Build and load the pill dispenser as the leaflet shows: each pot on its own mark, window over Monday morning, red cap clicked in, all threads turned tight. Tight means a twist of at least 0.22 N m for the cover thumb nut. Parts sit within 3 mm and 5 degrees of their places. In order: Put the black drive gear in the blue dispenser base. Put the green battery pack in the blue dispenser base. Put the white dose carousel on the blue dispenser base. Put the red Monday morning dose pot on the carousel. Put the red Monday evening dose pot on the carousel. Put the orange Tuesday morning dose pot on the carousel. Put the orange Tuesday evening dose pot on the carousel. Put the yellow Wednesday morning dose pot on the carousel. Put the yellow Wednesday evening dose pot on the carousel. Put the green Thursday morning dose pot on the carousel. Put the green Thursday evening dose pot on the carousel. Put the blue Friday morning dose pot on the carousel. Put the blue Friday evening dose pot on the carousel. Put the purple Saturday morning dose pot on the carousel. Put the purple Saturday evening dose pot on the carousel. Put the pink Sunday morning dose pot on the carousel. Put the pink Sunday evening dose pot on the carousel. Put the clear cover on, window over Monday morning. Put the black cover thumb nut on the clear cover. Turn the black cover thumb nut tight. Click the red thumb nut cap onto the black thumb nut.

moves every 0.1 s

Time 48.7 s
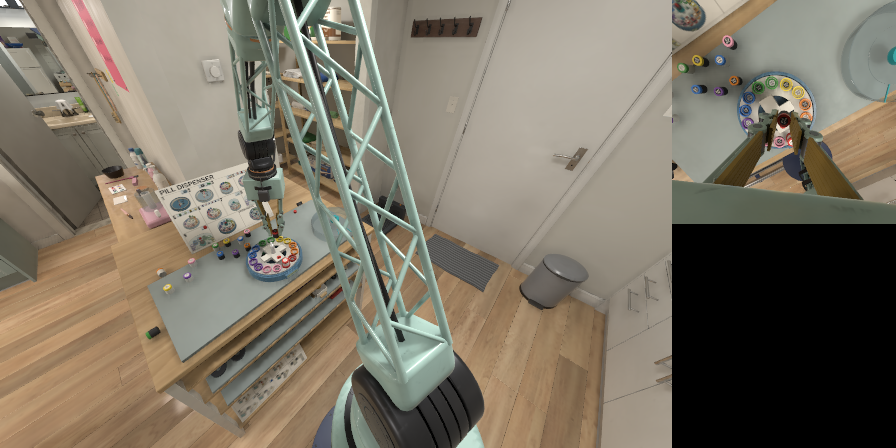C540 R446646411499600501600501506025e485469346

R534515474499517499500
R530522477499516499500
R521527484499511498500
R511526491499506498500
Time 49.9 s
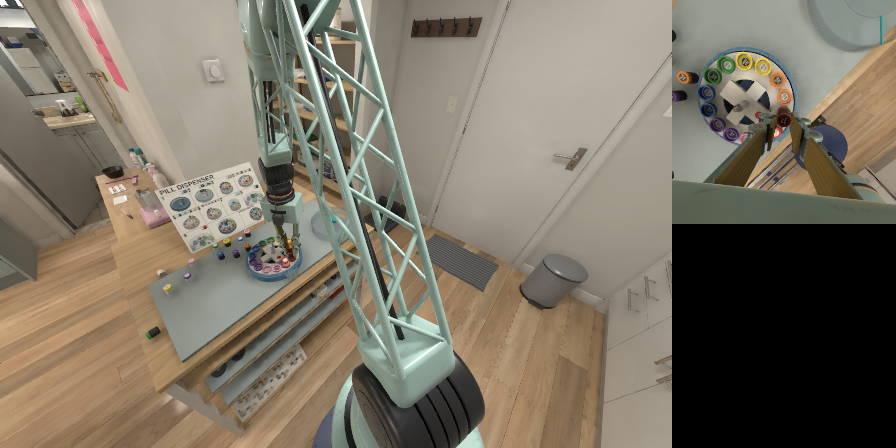C540 R460661400500600500598500481025e486472351

R500509500
R500508500
R500506500
R500505500
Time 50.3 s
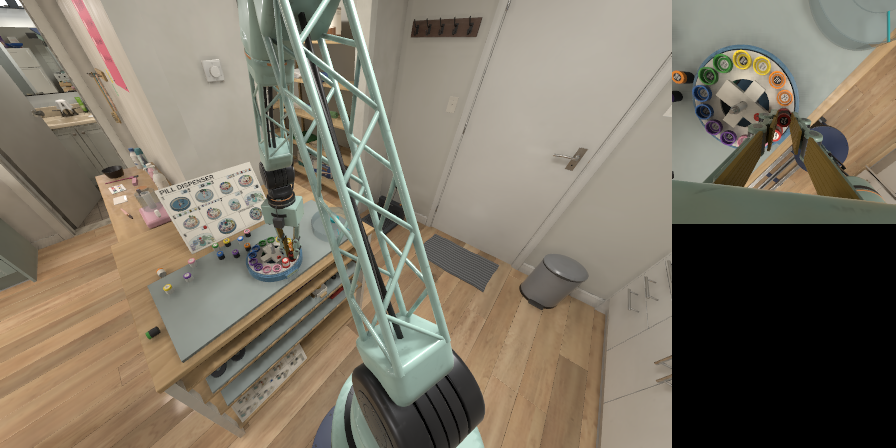C540 R459664400500600500598500481025e485474353

R500504500
R500503500500499500511
hold
hold
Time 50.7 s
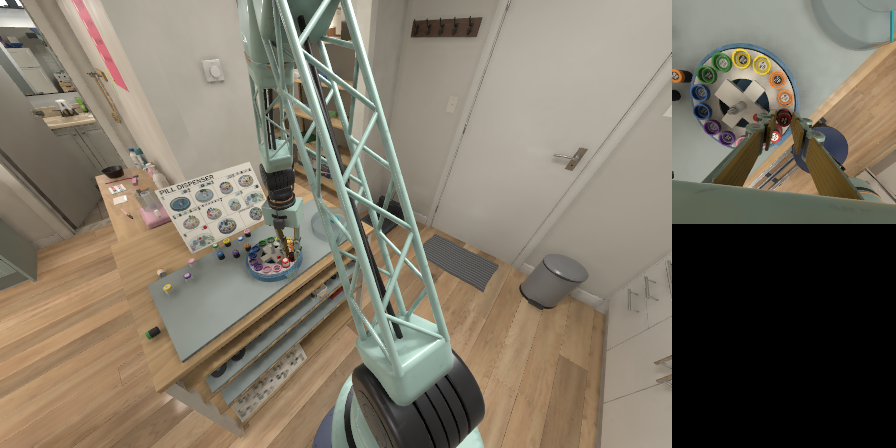C540 R460665400500600500598500482036e484475354

hold
R500499500
R500493500
R498483500
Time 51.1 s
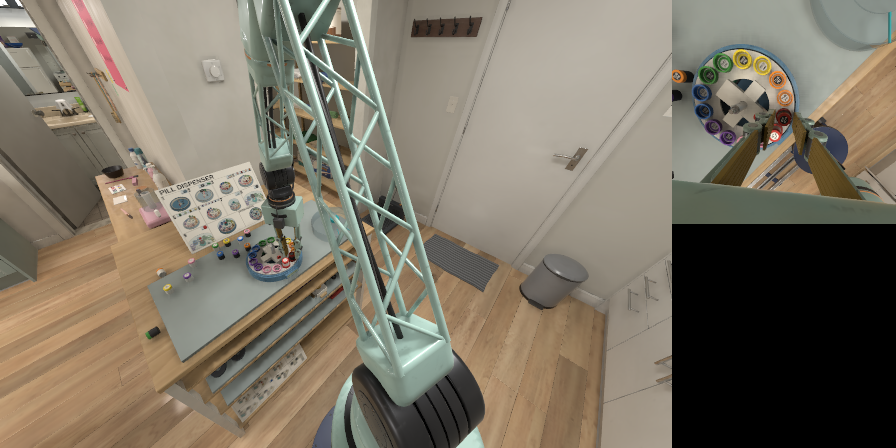C540 R460663400500600500598500482036e485474353

R491470499500499500500
R481463498500496500503
R466467497500492500503
R453476497499488500503
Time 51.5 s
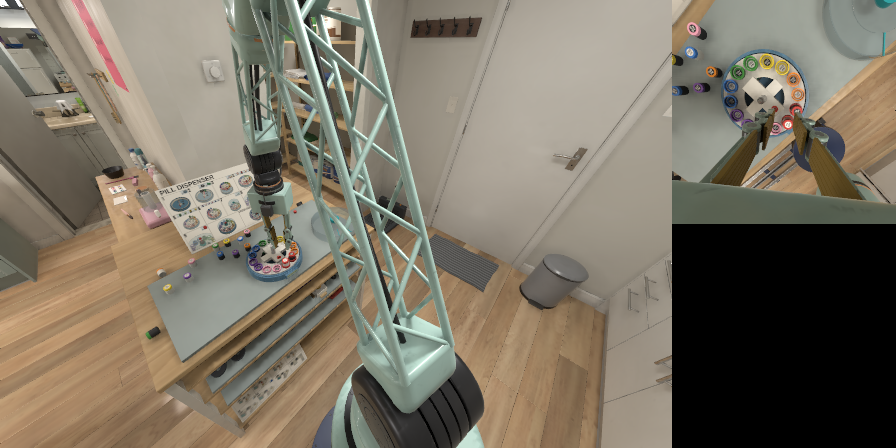C540 R449650399500600501599500490039e486468343

R444488496499485500500
R442496495499483500500
R441503495500483501500
R442507496500483501500
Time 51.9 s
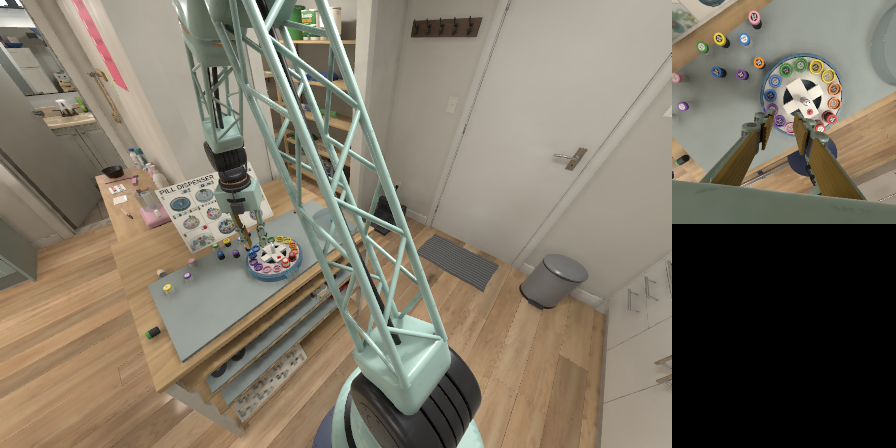C540 R425648397501600500599499514039e473471340

R442509495500483502500
R442510495499483502500
R442510495500483502500
R442511496500482502500
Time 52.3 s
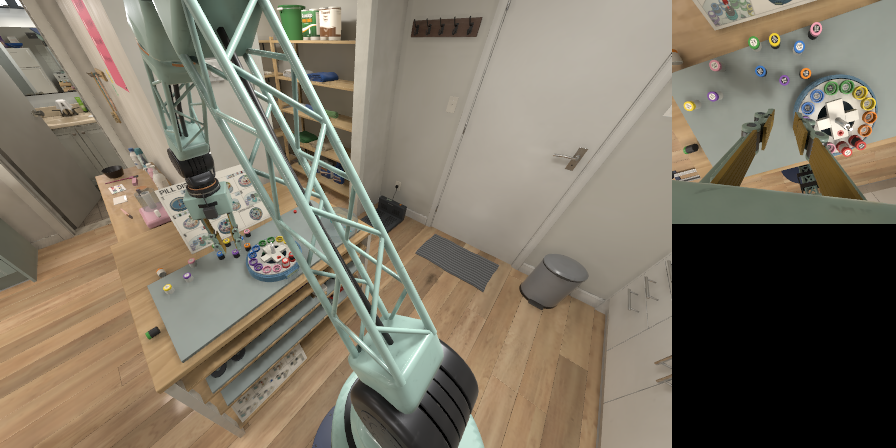C540 R401652396502600500593498538039e458479341

R442511495500482502500
R442511496500483503500
R442510495500483503500
R442510495500483502500
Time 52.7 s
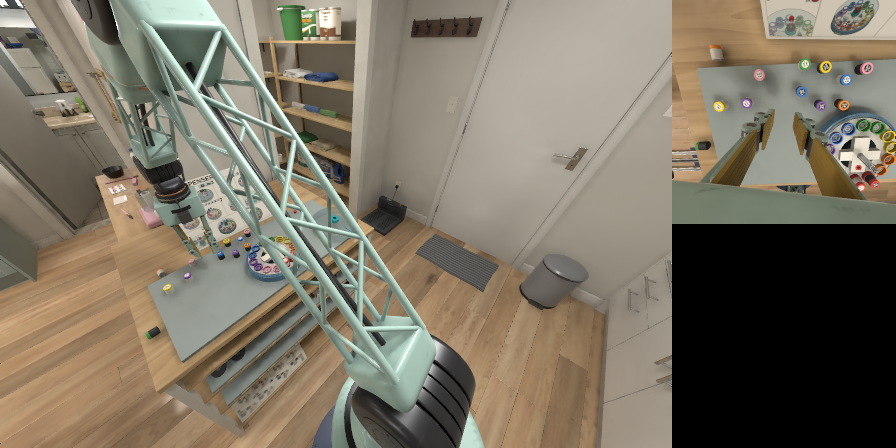C540 R377655394502600500580499560039e444488341

R442511496500483502500
R442512496500483503500
R442511496500483503500
R443512495501483502500
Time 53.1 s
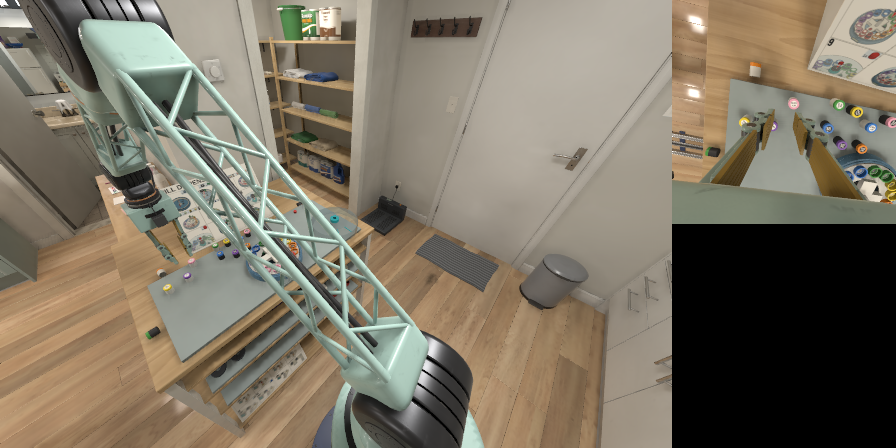C540 R353660392502600499563499578039e429500340

R443512495501485502500
R445512495501488503500
R452512497500492503500
R461512497500496503500
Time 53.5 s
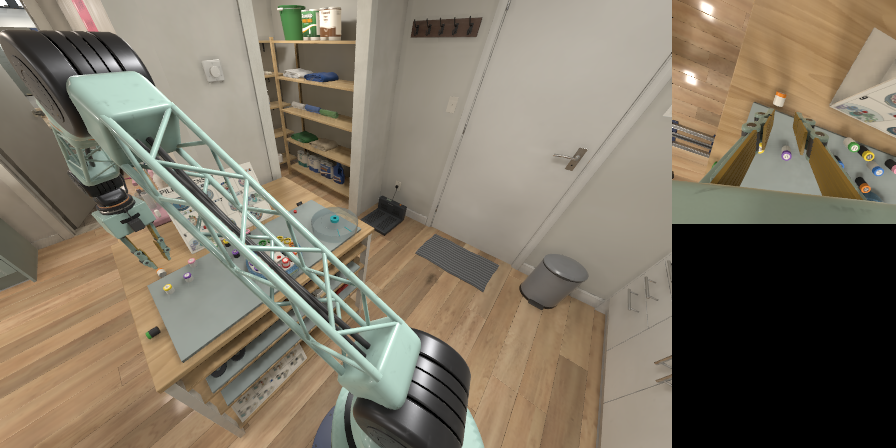C540 R332664391502600499550500586039e416515340

R476511499501498503500
R489510499
R496506500
hold
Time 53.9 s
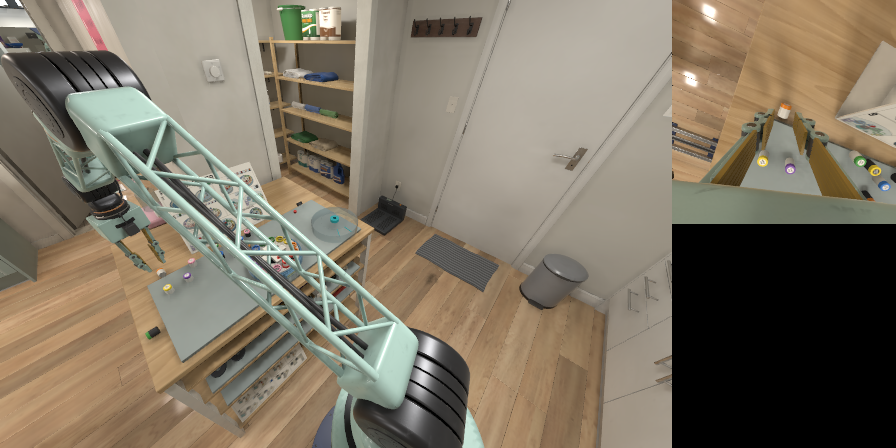C540 R327668390500600500549500587039e412520339

R500501500500500501500
hold
R500500500
hold
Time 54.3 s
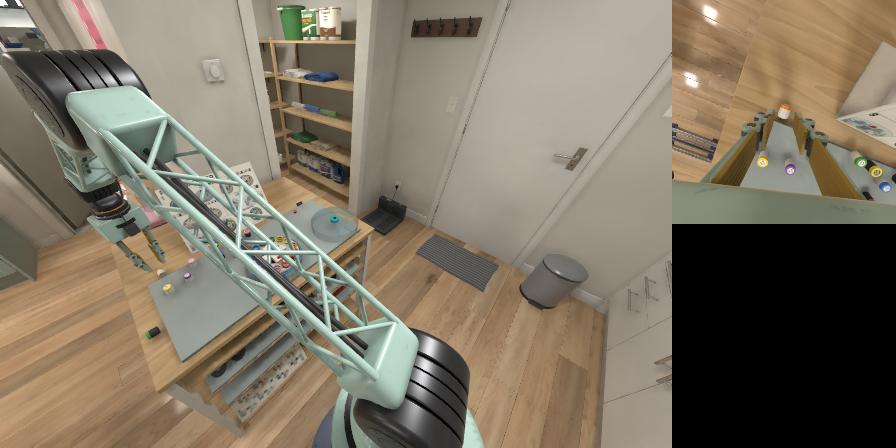C540 R327667390500600500549500587039e412519339

hold
hold
R498504502498503496500
R496509503495506492500
R495514504492509488500
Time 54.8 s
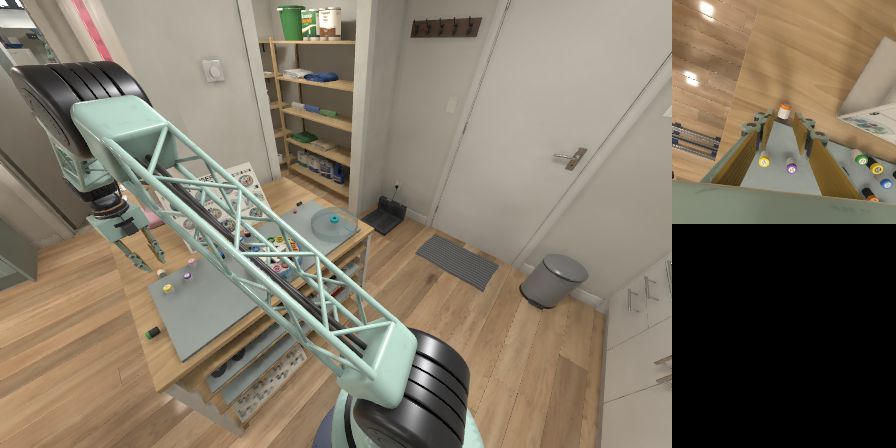C540 R326669391505600497553500585039e410525341

R496514503491510487500
R497515503492509488500
R499520502494507491500
R500520501496504495500
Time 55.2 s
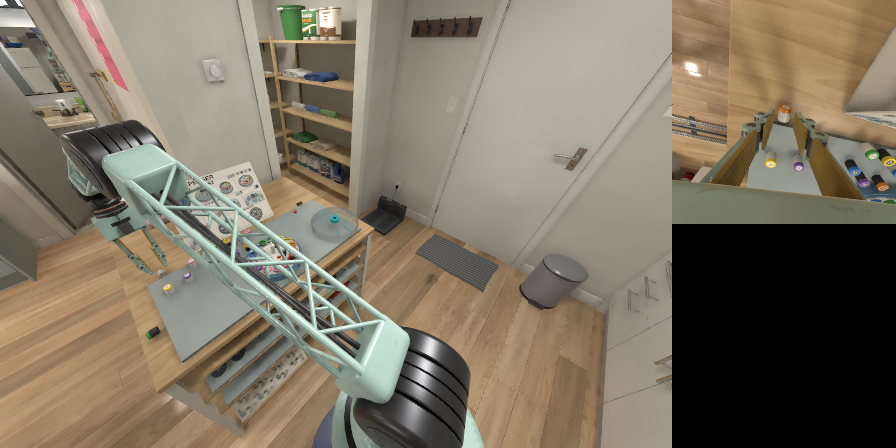C540 R325675392520597484563500577039e401548348

R499516500
R499510500
R500505500
R500503500500500500482
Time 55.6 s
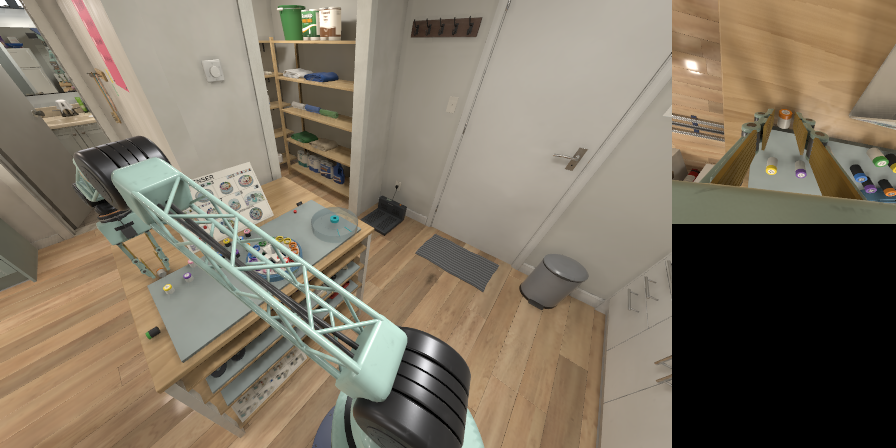C540 R325680392521596482564500577039e400554350

R500502500
hold
hold
hold
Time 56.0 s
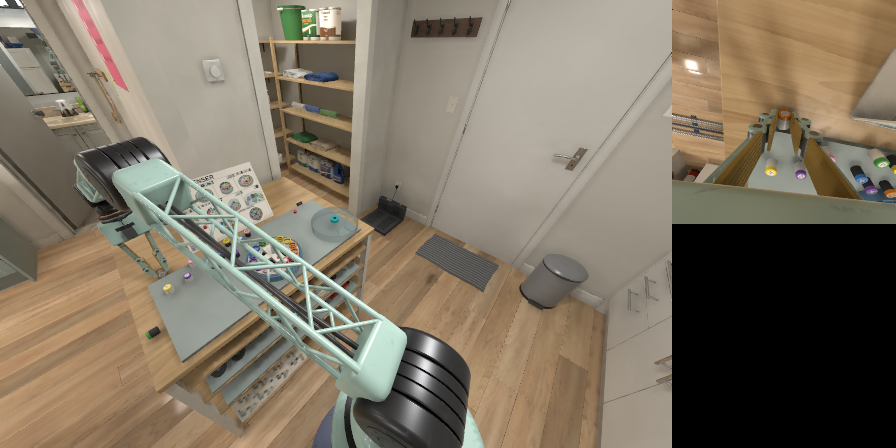C540 R325680392521596482564500577025e400555350

hold
hold
R500500500500500500495
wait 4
R500492500
R501483501
R507474504501502501500
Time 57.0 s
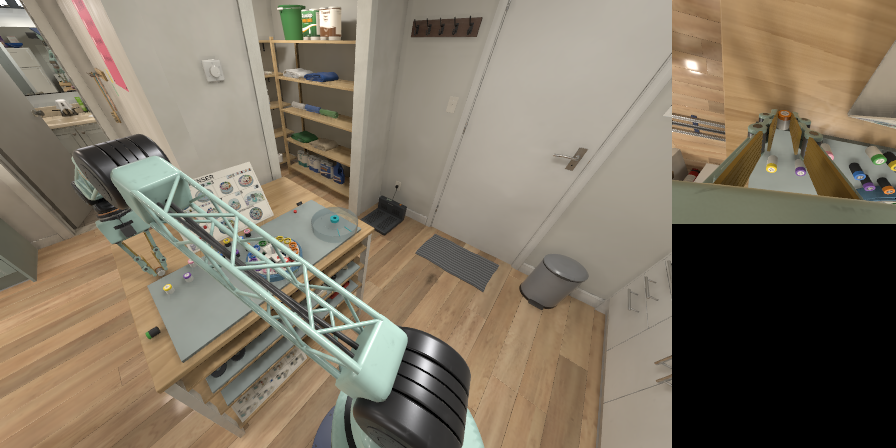C540 R325677392521596482564500577025e400552349

R515472509501506501500
R527475516502514503500
R535482522505522505500
R540489525507527506500
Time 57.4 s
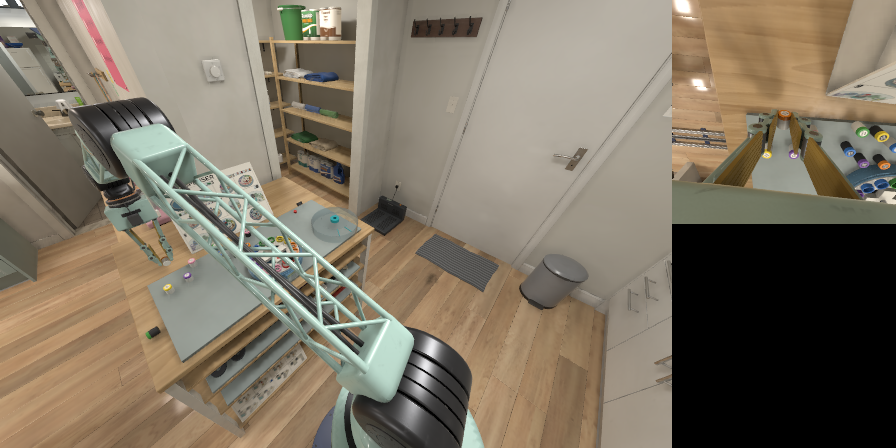C540 R335668398514598484578499563025e411534352

R538492525509529506500
R538495524512529505500
R538496524514528504500
R538496524515527502500
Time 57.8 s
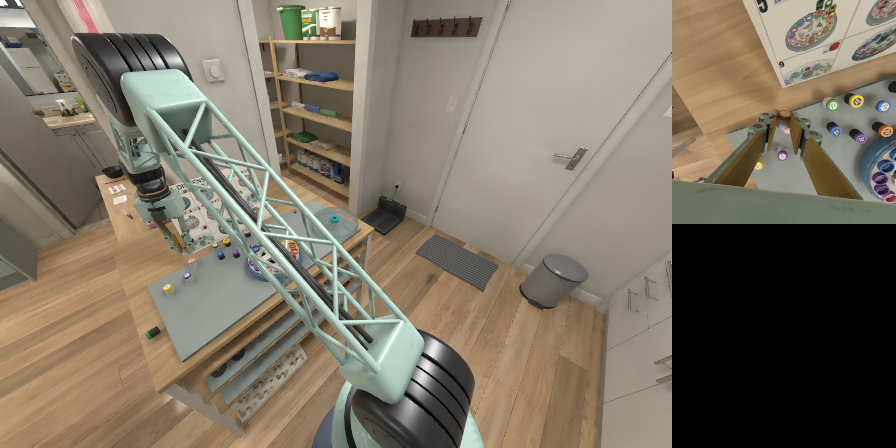C540 R351666409500600496597501524025e426513352

R538498524515526500500
R535499522515524499500
R532499521515522497500
R530499520515521496500
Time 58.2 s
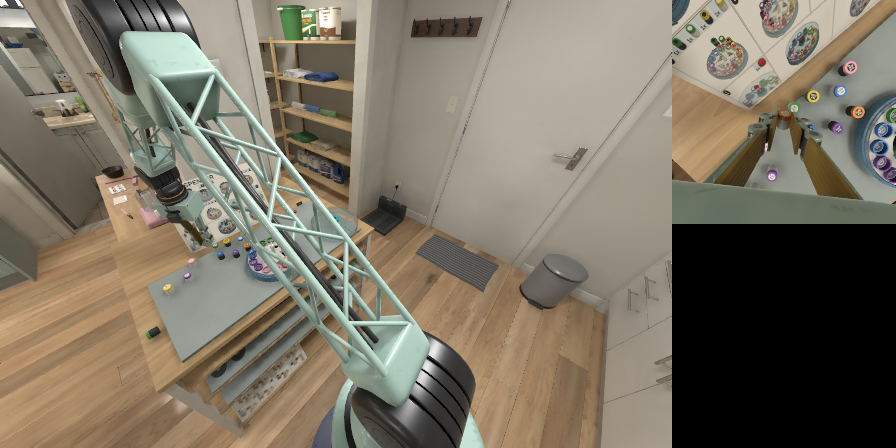C540 R367665418500599516599502488025e434502349

R530500519515520494500
R529500519515518494500
R530500520516518492500
R533500521517519490500
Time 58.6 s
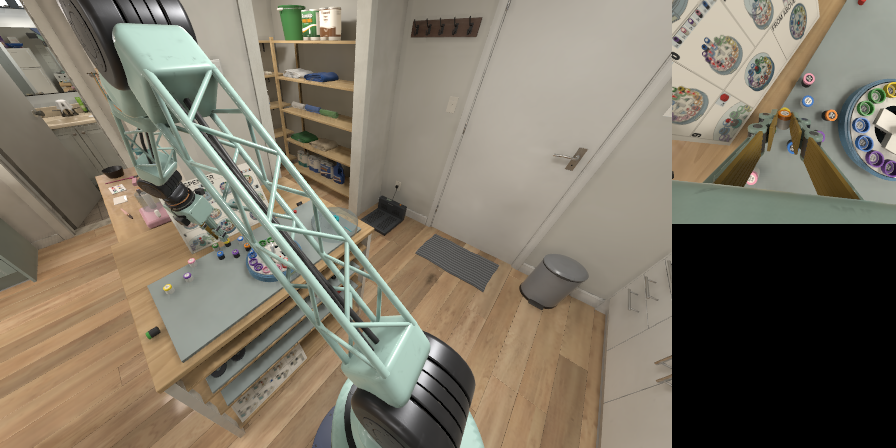C540 R380665426513594532592501461025e434501347

R534499523518520489500
R538499526519521487500
R541500528520522484500
R543502529521521481500
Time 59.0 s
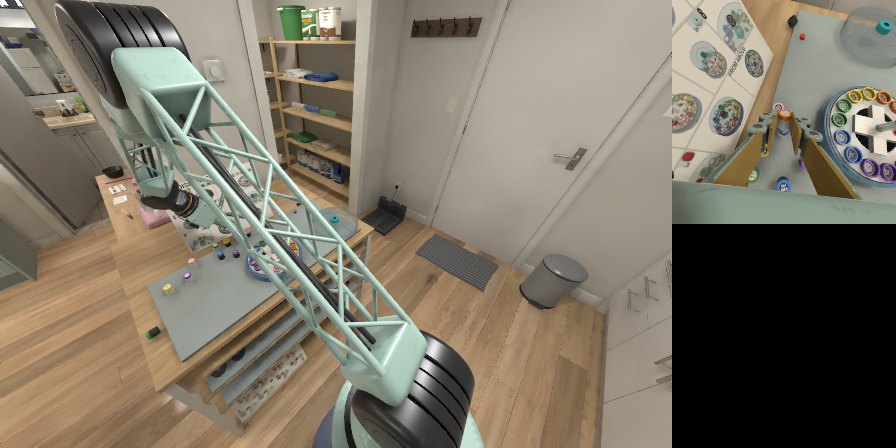C540 R397665436538581545576500435025e428509350

R543503528520520479500
R542506528517515480500
R538509525513511484500
R527516518508505490500
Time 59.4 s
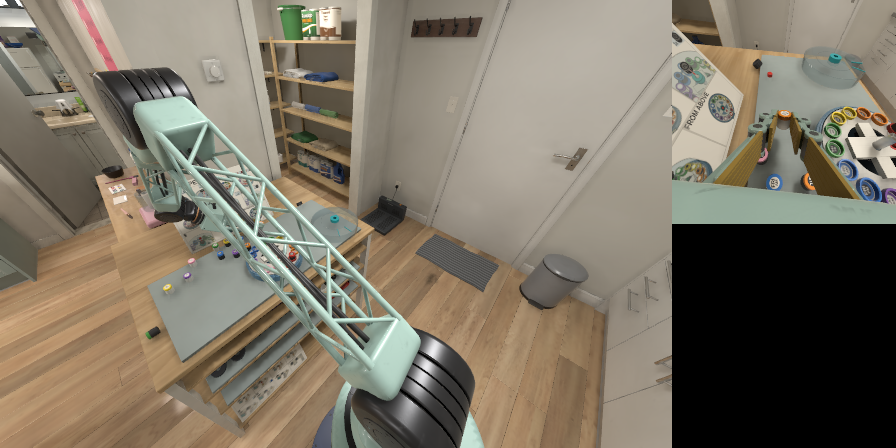C540 R415668447565559547558500419025e420528359

R514521510504501495500
R505519504
R500514501
R499509500
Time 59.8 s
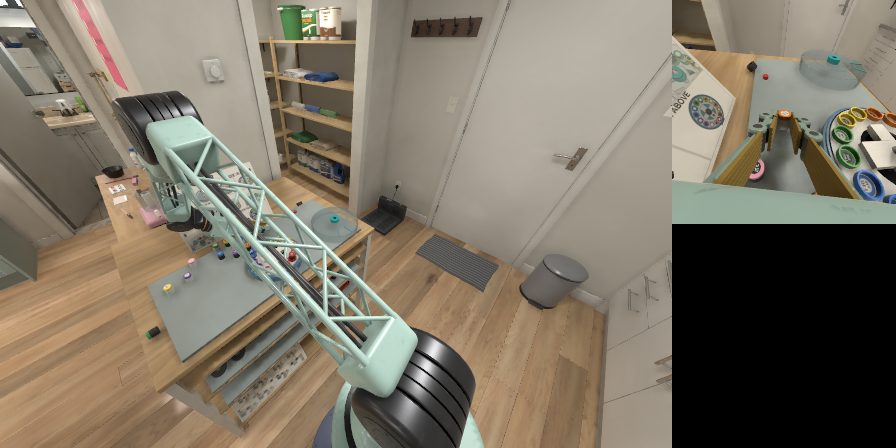C540 R419675450569555548557500418025e417537363

R499505500500500500500
R499502500
R499501500500500500517
hold
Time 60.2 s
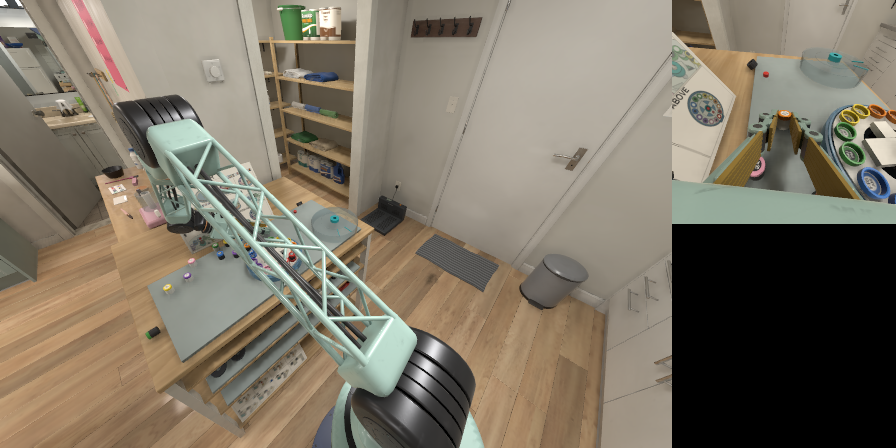C540 R419677450569554548557500418025e417538363

hold
hold
hold
R500496500498500503500
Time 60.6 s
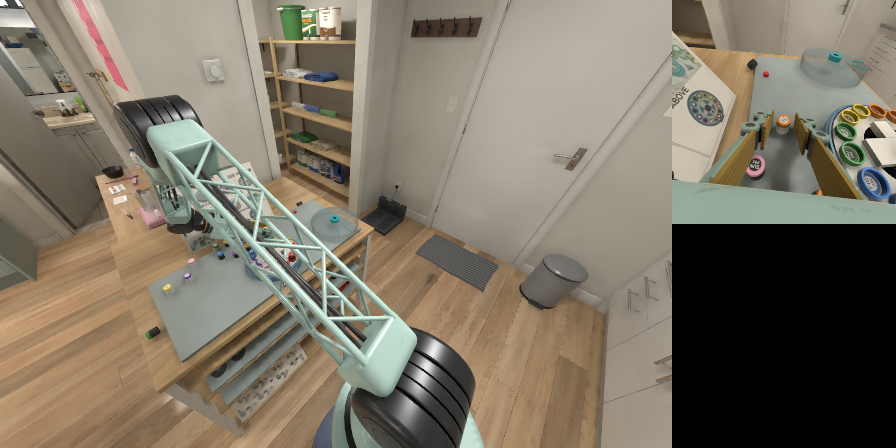C540 R419677450569554548557500418042e417538363

R500492500495500507500
R502489500490500514500
R502492501485501520500
R502492501483501524500
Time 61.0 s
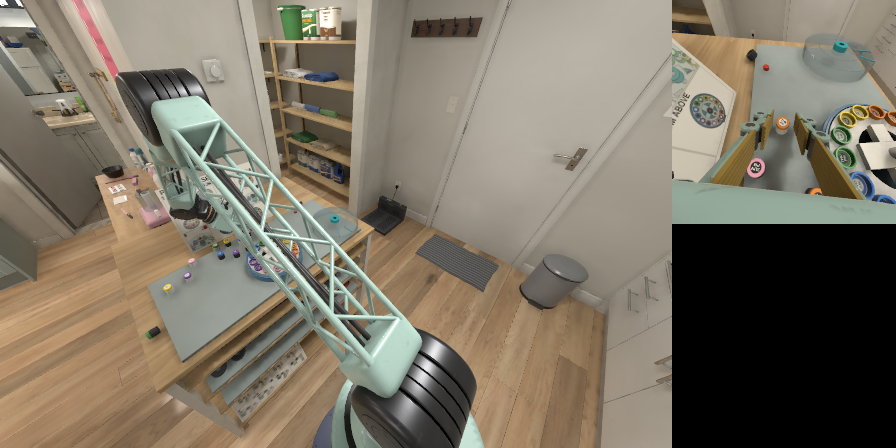C540 R419674450558570541557500418042e427525364

R501492501482500525500
R502492501481500526500
R502492502481501526500
R502493503482501525500
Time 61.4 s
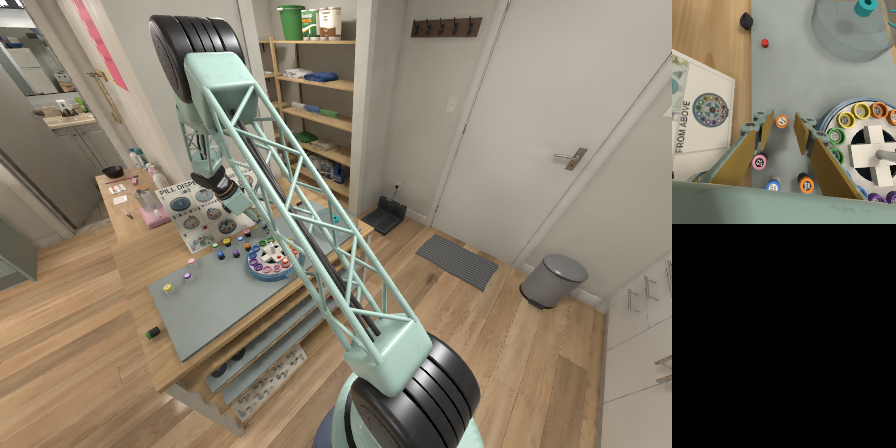C540 R419671450531593521557500418042e447508368

R502492503483500523500
R503493504486500520500
R503493504489501517500
R502495502492501511500
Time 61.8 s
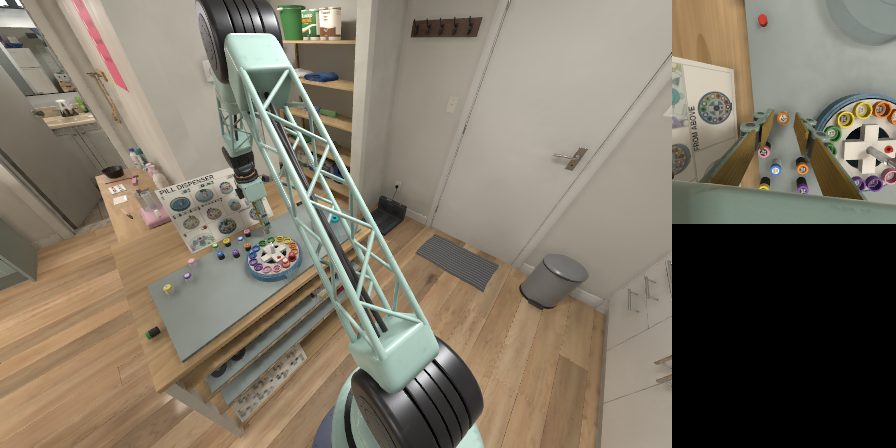C540 R421668451505600504557500418042e463503375

R501498501496500506500
hold
hold
hold
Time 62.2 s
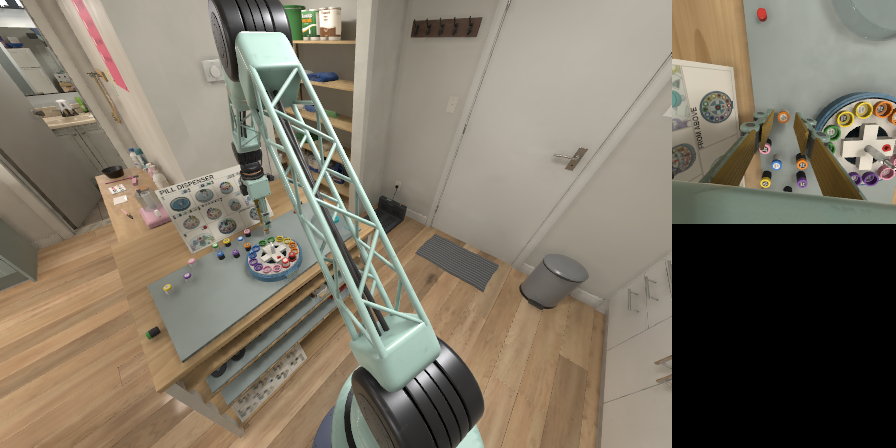C540 R421667451500600501557500418042e466502377

hold
hold
R499507500
R498514499
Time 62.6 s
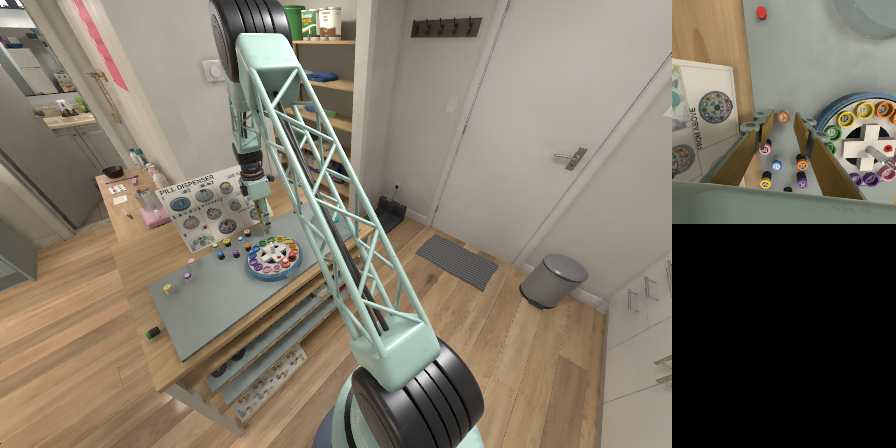C540 R421669451500600500557500418042e466503377

R498517499
R499514499
R500509500500500500500
R500505500
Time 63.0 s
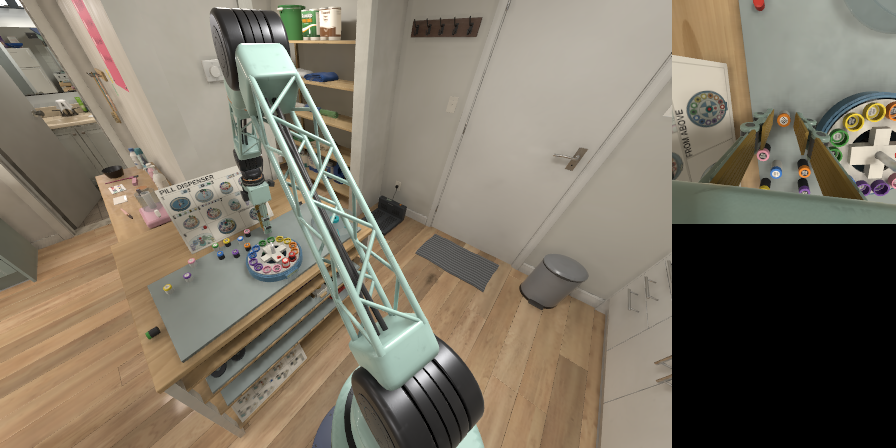C540 R420674451500600500557500418042e464506379

R500502500
R500501500500500500479
hold
hold
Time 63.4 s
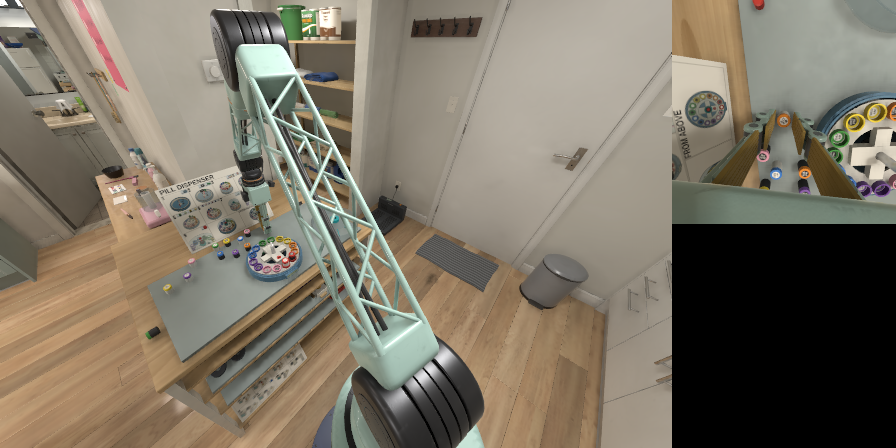C540 R420675451500600500557500418027e464507380

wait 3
R500500500500500500495
hold
hold
R500493500
R501485499
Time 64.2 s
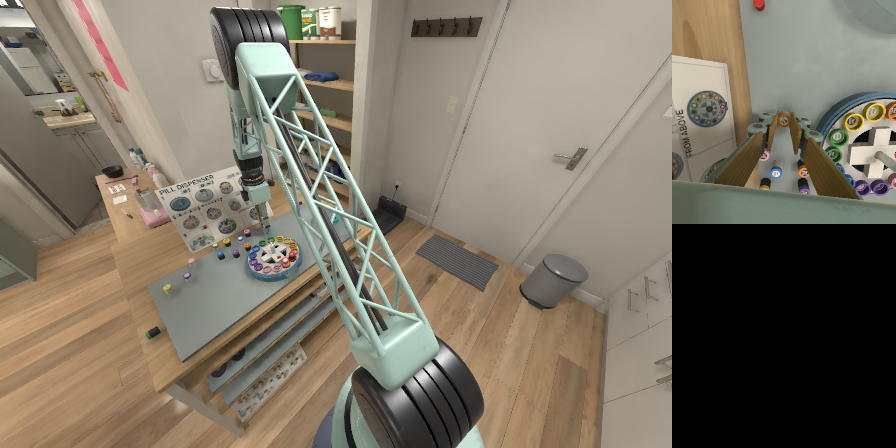C540 R420673451500600500557500418025e464506379

R507473493500497500500
R514467486500493500500
R525469475500489500500
R532477468499487499500
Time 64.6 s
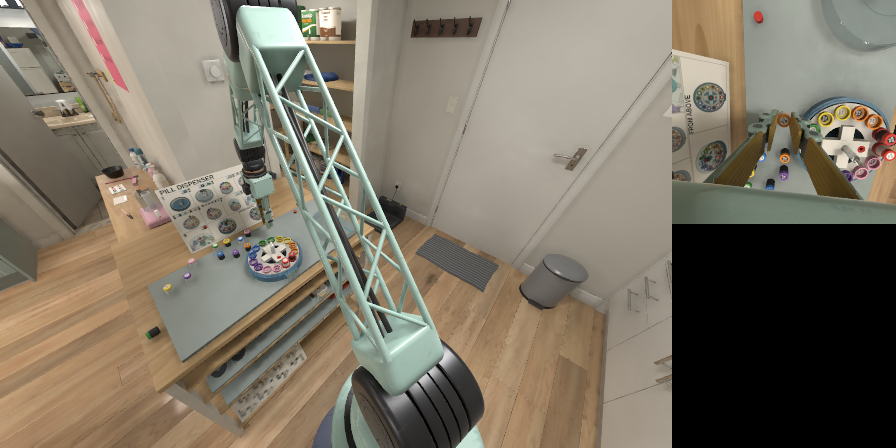C540 R428661443499600502567502426025e470495371

R537487462498486499500
R538492461498485499500
R539497461498485498500
R539499461498486498500
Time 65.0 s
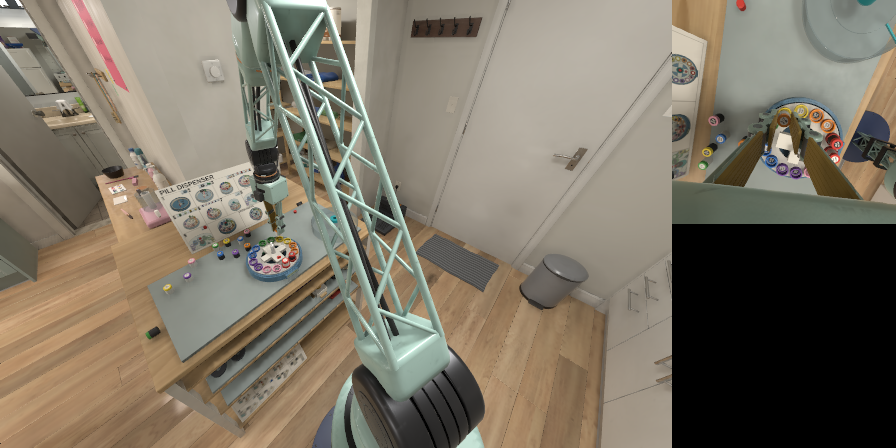C540 R444657427499600502581502442025e479482362

R538501462498486498500
R536501463498486498500
R531502468498490498500
R525503475498494498500
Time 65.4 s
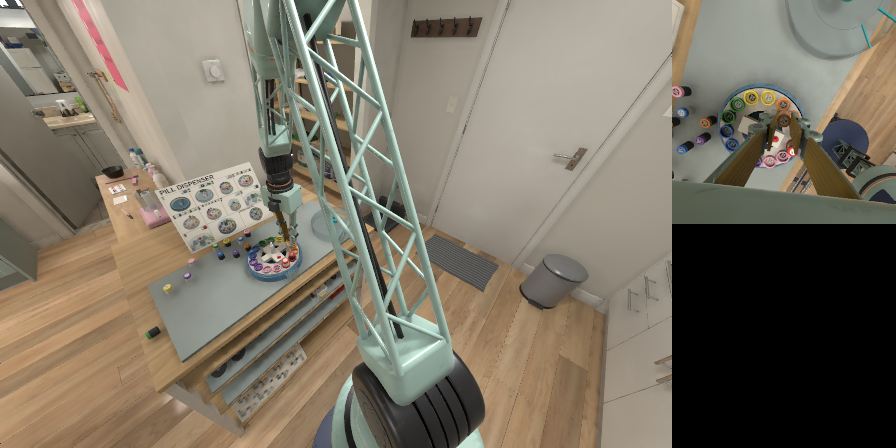C540 R458658412499600502590502456025e487474355

R515506484
R507507493498499499500
R502505498
hold
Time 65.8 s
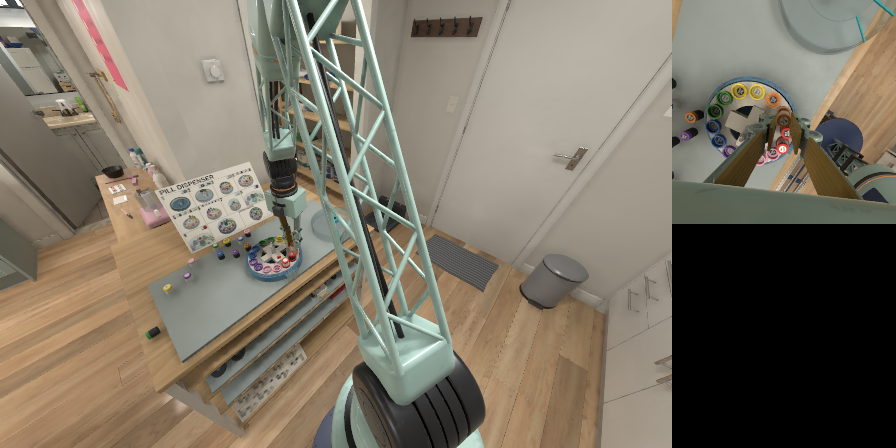C540 R461660409500600500591500458025e488474355

R500500500
hold
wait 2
R500504501
R500507502
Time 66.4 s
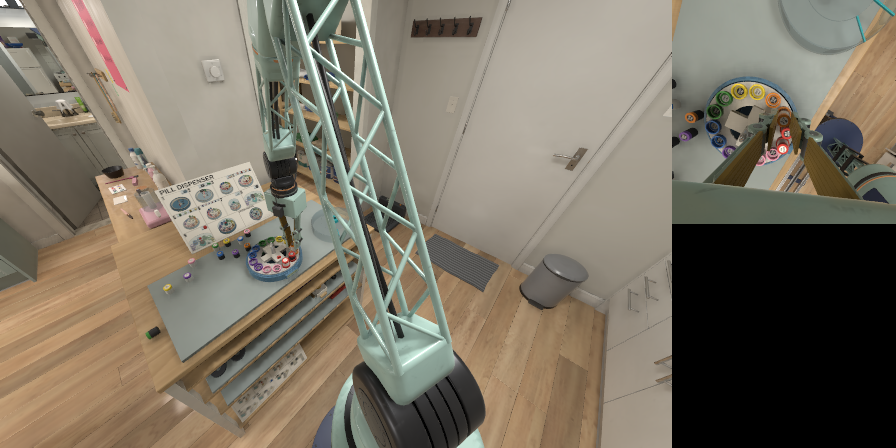C540 R461661409500600500591500458025e488475356

R500509502
R500508501
R500507500
R500506500
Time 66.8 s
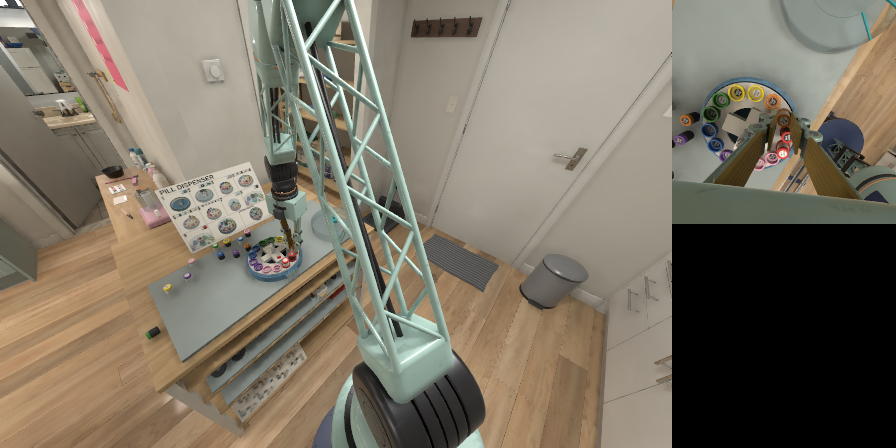C540 R461664410500600500591500458025e487477358

R500504500
R500503500500500500511
hold
hold
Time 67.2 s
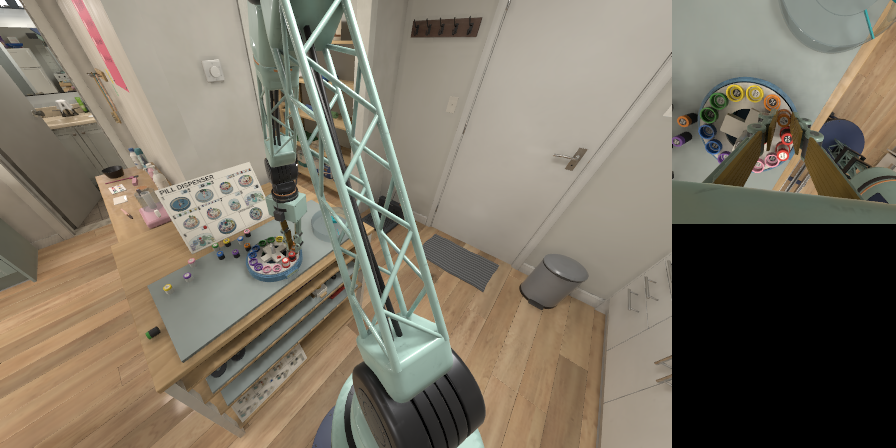C540 R461666410500600500591500458033e486477359

hold
R500499500
R500493500
R499484500500499500506
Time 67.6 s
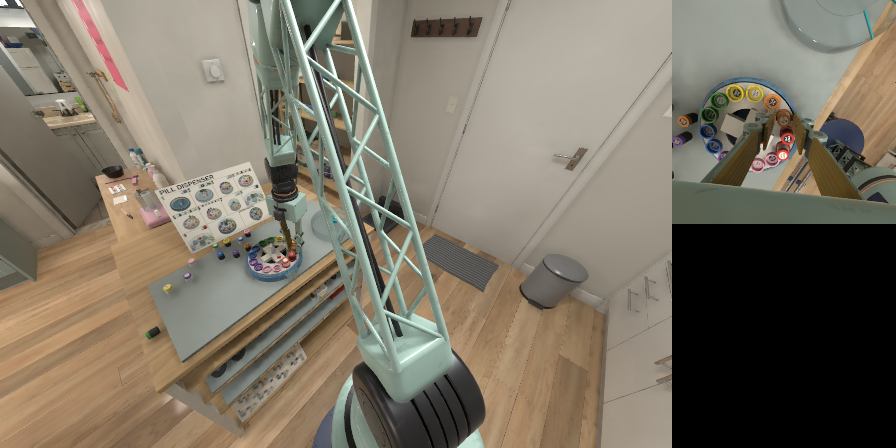C540 R461665410500600500591500458036e487477358

R495473501500495500500
R489467502500490500500
R482470504500485500500
R477479505500482500500
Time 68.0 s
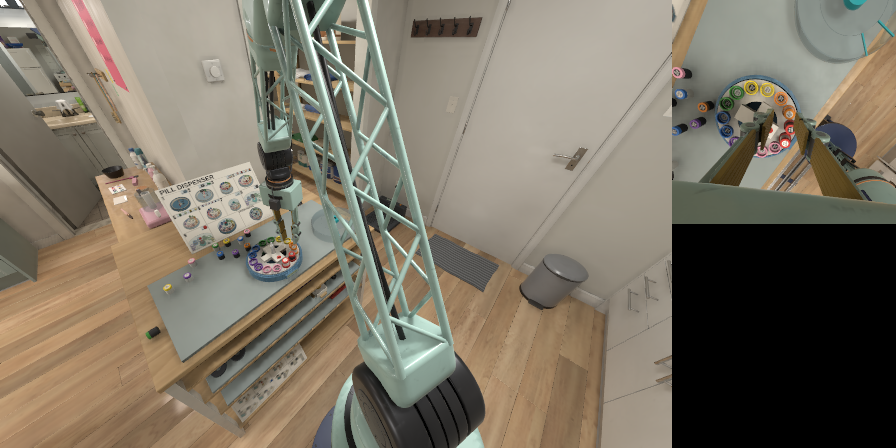C540 R456652411500600501595501470042e488471351

R473489507499481499500
R472494506499481499500
R469498507500481500500
R470501507500481501500
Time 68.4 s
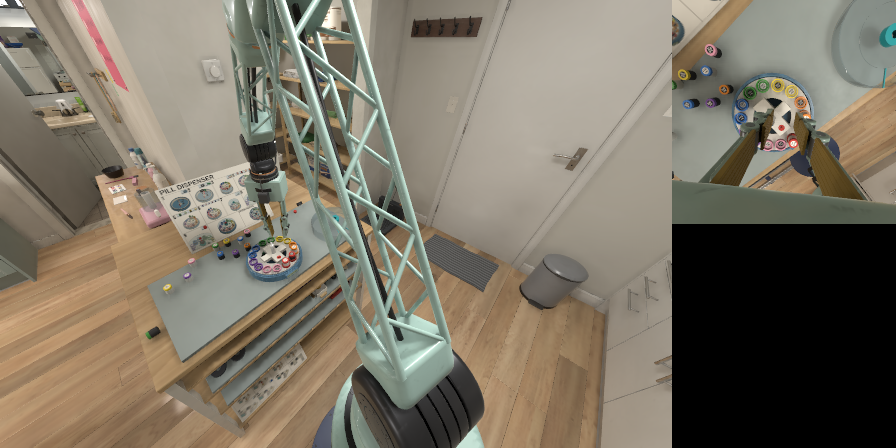C540 R445648414501600500600499498042e482473350

R470503506500481501500
R470504507500481501500
R470505506500481501500
R470507507500481501500
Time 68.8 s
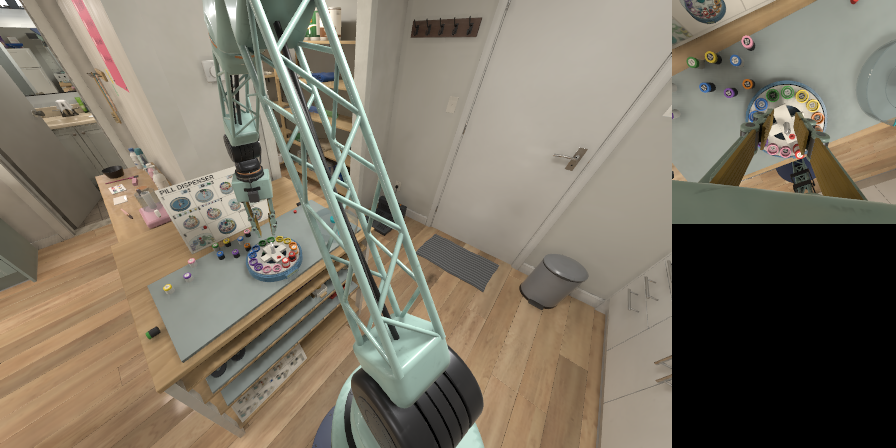C540 R432650416501600499596499527042e475477352

R471508507501481502500
R471508506501481502500
R472510506500481501500
R472511506500481501500
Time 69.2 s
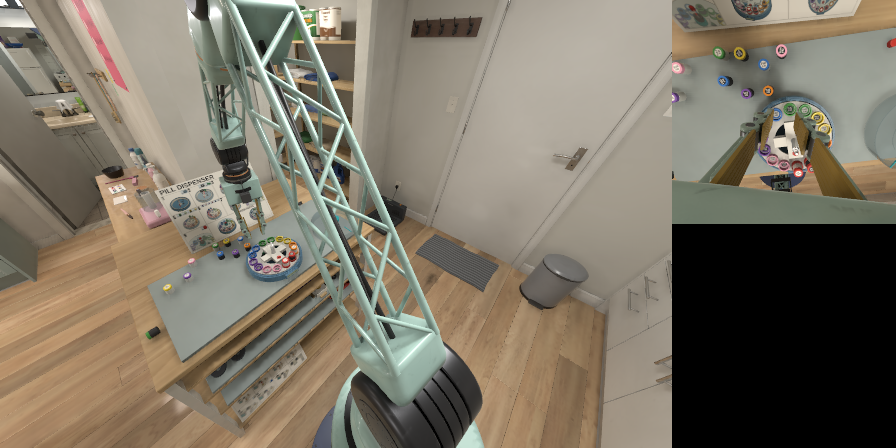C540 R420653419501600499585499553042e467483355

R472514507501481502500
R474516506501482502500
R477522505501486501500
R481525504501490501500
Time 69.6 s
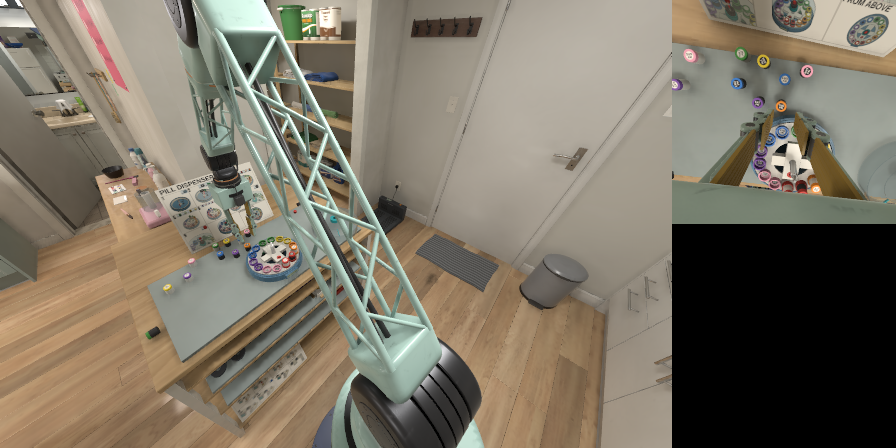C540 R409661422501600499569500573042e459491359

R490521502
R497514501
R501506500
R501502500500500501500
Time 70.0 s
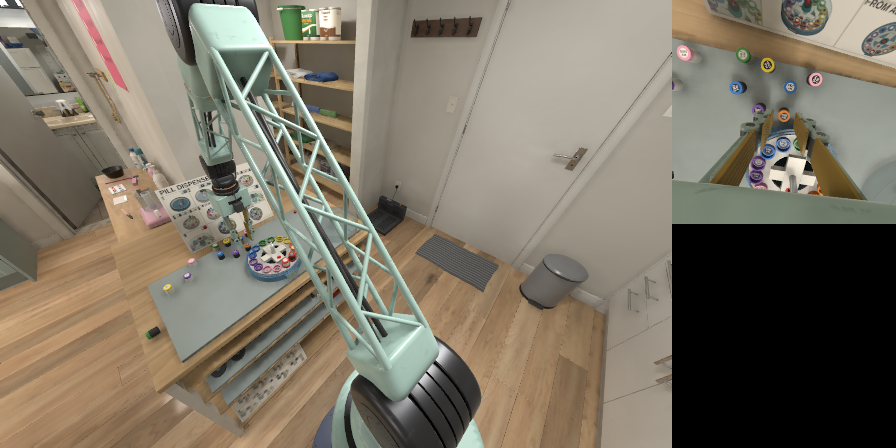C540 R406667422501600500565500576042e455495361

hold
hold
R500507500
R500513500
